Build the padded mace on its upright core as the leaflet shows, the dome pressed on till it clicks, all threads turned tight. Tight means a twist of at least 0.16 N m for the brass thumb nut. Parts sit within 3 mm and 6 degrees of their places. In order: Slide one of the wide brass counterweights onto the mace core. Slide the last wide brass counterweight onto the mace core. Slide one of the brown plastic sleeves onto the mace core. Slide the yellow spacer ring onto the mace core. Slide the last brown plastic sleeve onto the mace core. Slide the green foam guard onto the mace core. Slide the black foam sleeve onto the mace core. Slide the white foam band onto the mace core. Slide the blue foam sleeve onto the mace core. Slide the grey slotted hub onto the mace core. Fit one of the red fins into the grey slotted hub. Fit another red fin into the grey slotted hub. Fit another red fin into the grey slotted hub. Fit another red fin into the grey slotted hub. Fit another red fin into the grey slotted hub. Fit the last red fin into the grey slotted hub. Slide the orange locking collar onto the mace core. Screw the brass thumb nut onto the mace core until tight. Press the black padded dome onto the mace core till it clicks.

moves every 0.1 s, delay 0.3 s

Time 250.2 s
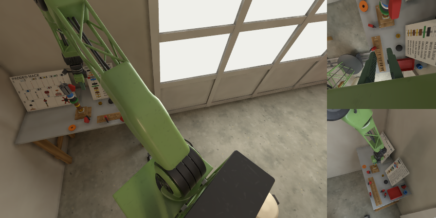C553 R366691435484599495468499595028e420533391

R531524491497500506500
R531526491498501505500
R531529491499502504500
R531531491499503503500
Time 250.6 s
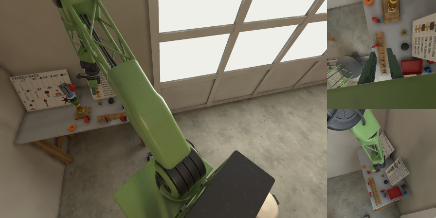C553 R381700431474596491466500594030e428535399

R531533490499504501500
R529534490500505500500
R527536489500506500500
R527539489500506500500
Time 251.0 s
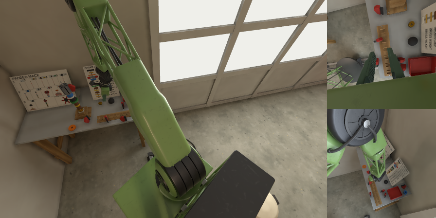C553 R395713427468594490469500595031e433542408

R526541489500505500500
R523541489500504500500
R518535491
R512525495
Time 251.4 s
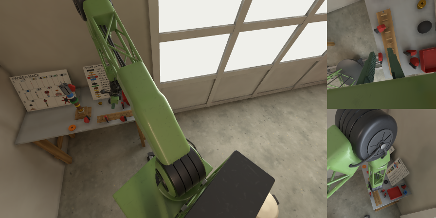C553 R407729423466594492478500597031e434554418

R505514497
R502506499
hold
R500500500
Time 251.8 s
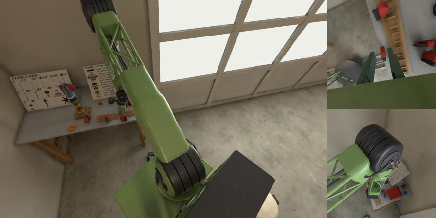C553 R415745419466594493481500598031e435570427

hold
R500505500
R500513500
R500522500500501500500
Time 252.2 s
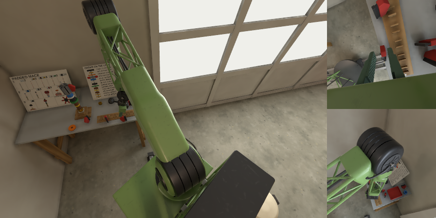C553 R416746419466594493481500598031e435571427

R500528500
R500526500500500500490
R500519500
R500511500
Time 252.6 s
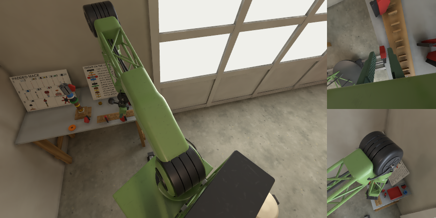C553 R416753419466594494482500598031e433580430

R500505500
hold
R500499500500500500487
hold
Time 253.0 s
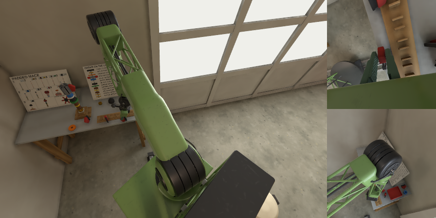C553 R416760419466594493482500598021e432586431

hold
hold
hold
hold
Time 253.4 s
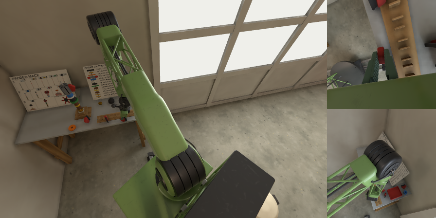C553 R416760419466594493482500598015e432585431

R499487499
R496473498500499500500
R491461495500492500500
R486457493500486500500
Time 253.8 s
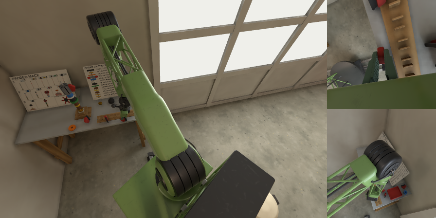C553 R416760418466594493482500598015e432585431

R484459492500483500500
R483464492500482500500
R482471493500482500500
R483475493499482500500
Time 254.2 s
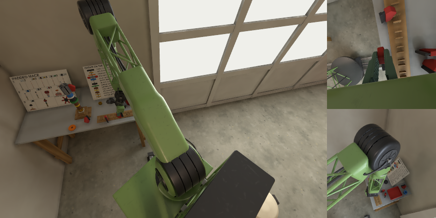C553 R411742416467594489468500595015e432570425

R483476494499482500500
R483477495500482500500
R482478496500482500500
R481478496500480500500
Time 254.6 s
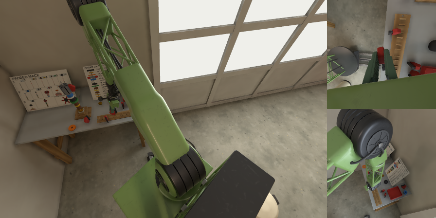C553 R403730413472594480443500582015e429556416

R480477496500478500500
R479477497500476499500
R477476498500475499500
R474474500499473500500
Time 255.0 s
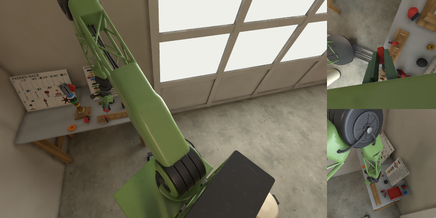C553 R394718411480594473419499558015e424546406

R472472501499470500500
R470471503500469500500
R468471505500469500500
R467471507500468500500
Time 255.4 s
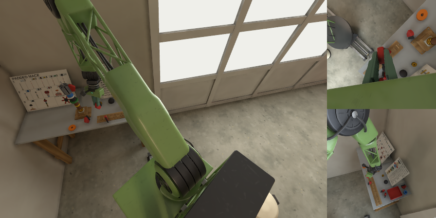C553 R384708411491594467403500526015e420542399

R466472510500469500500
R464472512500470500500
R463472514500471500500
R462473516500474500500
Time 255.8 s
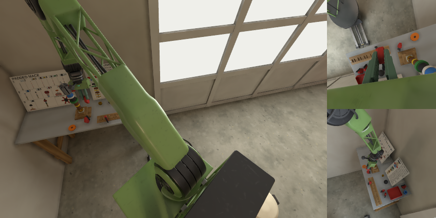C553 R368693414510594467404500472015e411540388

R462474518500478500500
R463477519500484500500
R464481519500491500500
R472490515
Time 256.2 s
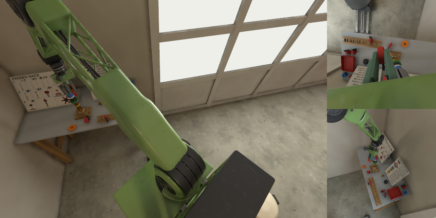C553 R354682420521594473420500439015e405542384

R481497511
R491501506500500501500
R497501502
hold
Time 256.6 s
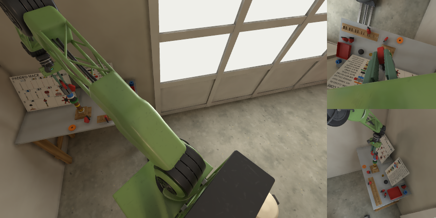C553 R339675428524594475428500430015e398551383

hold
hold
R500502500
R501504500
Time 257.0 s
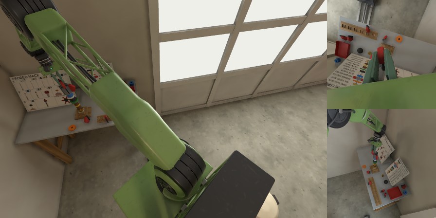C553 R338675429524594475428500430015e398551384

R501506500
R500506500
R500505500
R500505500
R500504500
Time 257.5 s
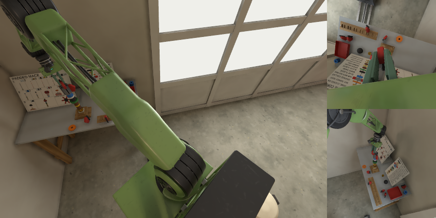C553 R339677429524594475428500430015e397552384

hold
hold
hold
R500510500
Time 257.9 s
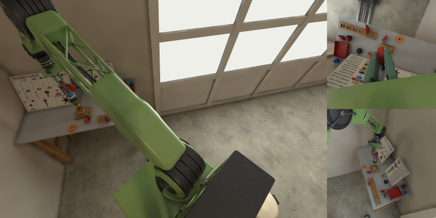C553 R338679429524594475428500430015e397553384

R500519500
R500525500
R500524500
R500521500
R500518500
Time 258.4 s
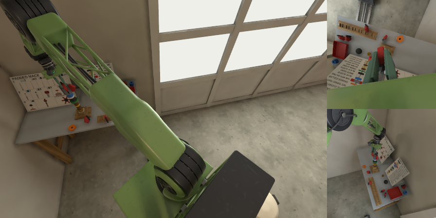C553 R338683429524594475428500430015e396556385

R500510500
hold
hold
hold
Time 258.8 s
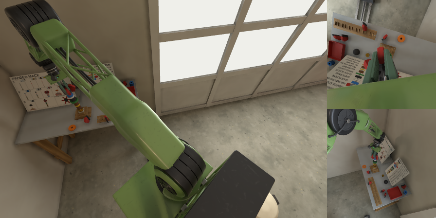C553 R339693428524594475428500430015e394561387

R500500500500500500513
hold
hold
hold
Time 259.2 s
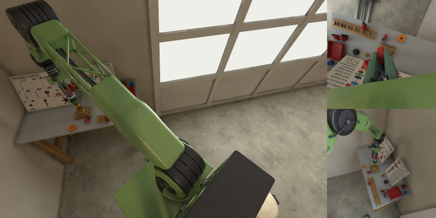C553 R338693429524594475428500430015e393562387

hold
hold
R498488504
R498477509
R505477511500499500500
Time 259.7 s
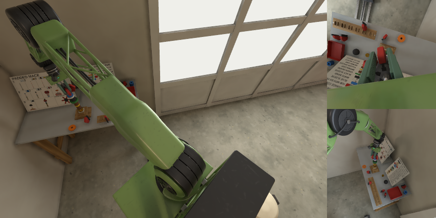C553 R338693429524594475428500430028e393562387

R513487512501498501500
R524500513501497501500
R534511514502495502500
R540520515502494502500
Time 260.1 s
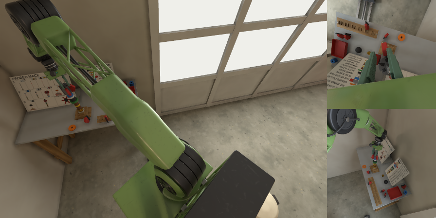C553 R340685433524594476429500429028e396558387

R543524515503493503500
R544527515503492504500
R544528515503491504500
R543528515504491504500
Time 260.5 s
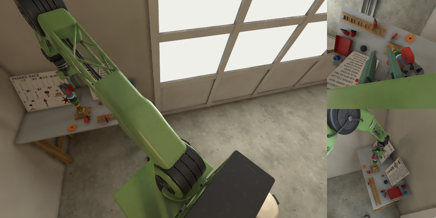C553 R355691439522595480435500424028e402554392

R542529515504490504503
R542528515503490505500
R542529515503490506500
R542530515503491506500
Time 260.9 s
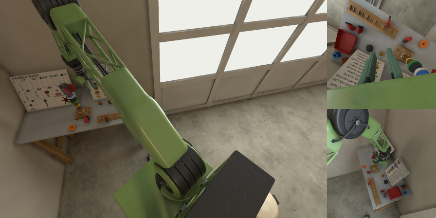C553 R374704445518598488446500416028e411552399

R541530514503491505500
R540531514503491505500
R540531514503491506500
R540532513502492505500
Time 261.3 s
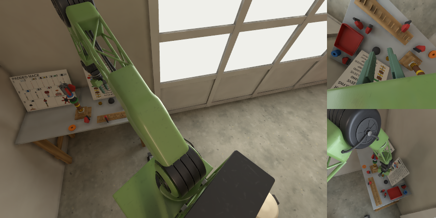C553 R393717452511599495459499409031e420554408

R539534512501494504500
R536534511501495504500
R532532510501496503500
R523526506
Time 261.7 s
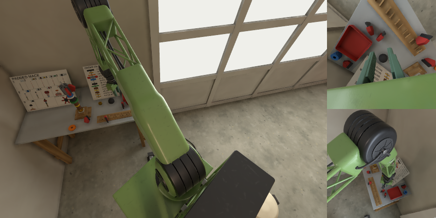C553 R411732458504600499471500404031e431560419

R513519503
R506509501
R502503500
hold
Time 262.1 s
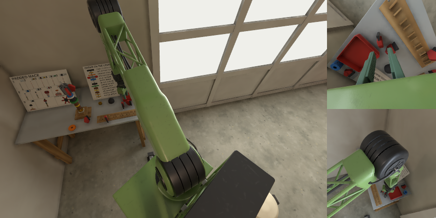C553 R423745461500600499476500403031e439570429

hold
R500509500
R500518500
R500526501500501500500
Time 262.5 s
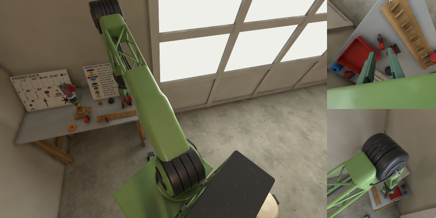C553 R424746462500600500476500403031e440573431

R500527501501501500490
R500523500
R500516500
R500507500
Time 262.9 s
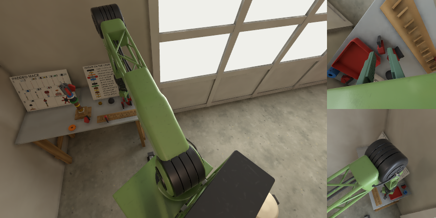C553 R424756462500600500475500403031e438582434

R500502500
hold
R500500500500500501487
hold
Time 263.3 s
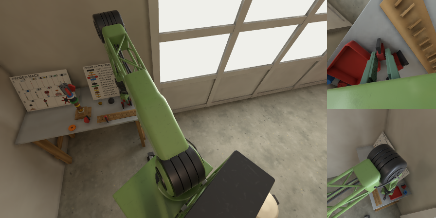C553 R424761462500600500475500403021e438586434

hold
hold
hold
hold
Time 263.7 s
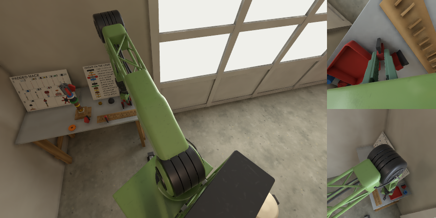C553 R424760462500600500475500403015e438586435

R499485500
R498469500
R495455501500502500500
R490450503500503500500
R483449504499504500500
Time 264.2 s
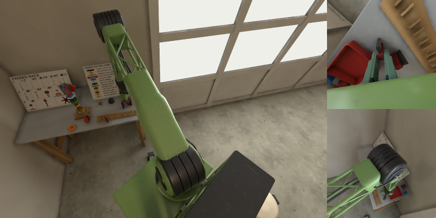C553 R424758461500600500475500403015e439583434

R477451504499505500500
R469455506500506500500
R464459506500506500500
R460463505500507501500
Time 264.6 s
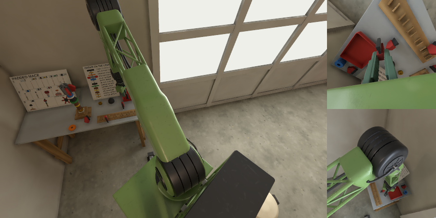C553 R419737463499600500471500404015e439565427

R457466505500507501500
R455468503500507500500
R454470501500508500500
R453471499500508501500
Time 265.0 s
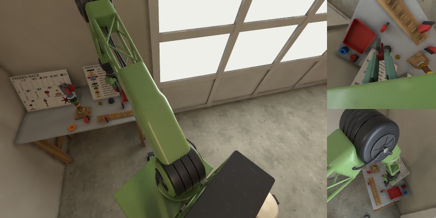C553 R404718465499600501461500408015e434554418

R453472497500508501500
R452473495500508500500
R451474493500508500500
R452475491500508500500
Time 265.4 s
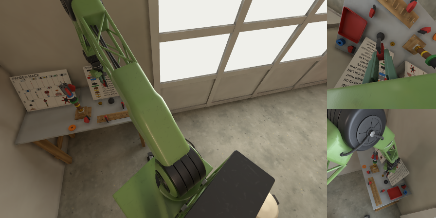C553 R383704466499600501451500413015e426549409

R452476489500508500500
R452476486500507500500
R453476485500506500500
R453476483500506500500
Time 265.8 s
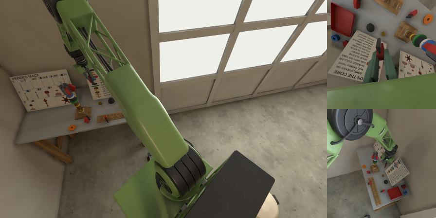C553 R362693463499600501440500420015e417548401

R454478481500506500500
R456481479500505500500
R460484479499503500500
R470493482
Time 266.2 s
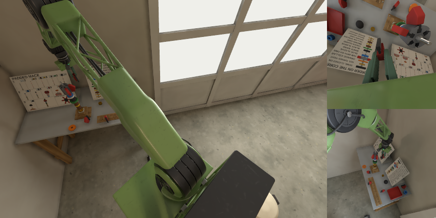C553 R338680455500600501431500427015e405548390

R481501488500501500500
R491502494
hold
hold
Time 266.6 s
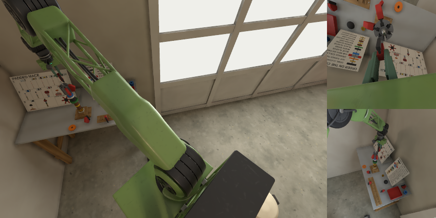C553 R324675448500600500429500430015e399550385

hold
hold
R501502500
R501504499
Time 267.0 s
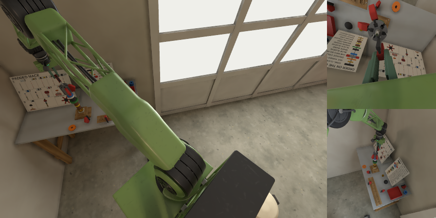C553 R322676446500600500428500430015e398551384

R500506499
R500506500
R500505501
R500505500
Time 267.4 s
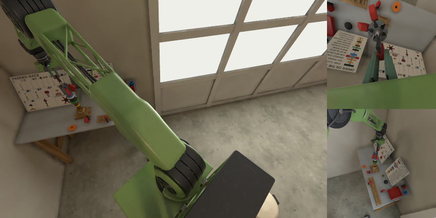C553 R322677446500600500428500430015e397552384

hold
hold
hold
R500510500
